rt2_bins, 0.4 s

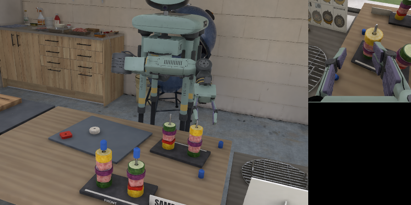R 739 339 126, 80 21 -57, 26 -96 1, 56. Base. Camera 1672 429 526, -89 -28 -35, -31 95 5

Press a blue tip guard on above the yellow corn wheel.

0 93 162 95 128 130 181 136 128 128 128
